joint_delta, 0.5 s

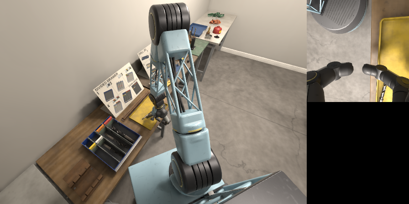R joints 6 43 0 131 -23 16 -14, 474 -73 47, -17 -9 -98, 84 50 -19, 17, tips 0 -21 158, 30 125 157, 0 19 160, -30 125 157. Torso joints 596. Camera 11 176 942, 59 -23 -78, -36 -93 0

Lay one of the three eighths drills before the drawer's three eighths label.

R541504563444524457480499t500500500i500500500m500500501r500500500
